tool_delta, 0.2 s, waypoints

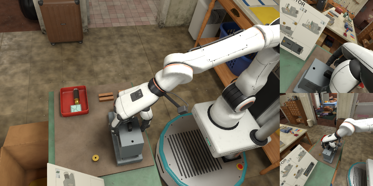R 41 707 382, 0 100 -9, -97 -2 -24, 49, tips 21 18 177, 21 113 178, 9 64 89, -14 61 79, -31 59 72. Base. Camera 893, 9 78 62, 99 -11 0

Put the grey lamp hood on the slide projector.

R499499510500500500485t501520498i502480497m500500500r500500500l501500500 B500500500
